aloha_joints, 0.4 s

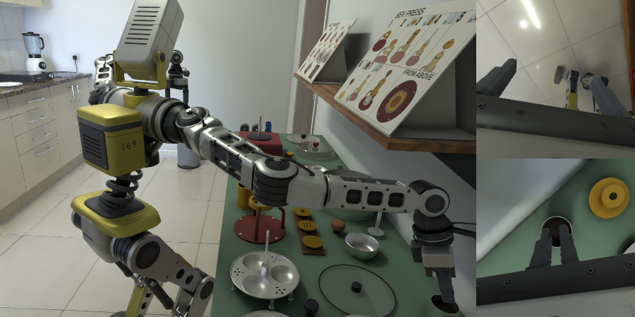R joints 117 108 -111 52 -109 68 -152, 156 -836 68, 8 -38 -92, -98 -18 -1, 13. L joints 123 58 -109 91 -73 98 -148, 452 330 235, 0 0 -100, 0 -100 0, 110. Torso joints 333. Base. Camera -513 -813 534, 73 58 -36, 63 -77 4
[2.141, 1.009, -1.907, 1.594, -1.272, 1.718, -2.584, 1.00, 2.047, 1.879, -1.935, 0.902, -1.910, 1.194, -2.661, 0.12, 0.333, 0.000, 0.000, 0.000]

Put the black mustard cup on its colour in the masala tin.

[2.141, 1.008, -1.907, 1.594, -1.271, 1.718, -2.584, 1.00, 2.052, 1.872, -1.974, 0.887, -1.888, 1.169, -2.660, 0.12, 0.333, 0.000, 0.000, 0.000]
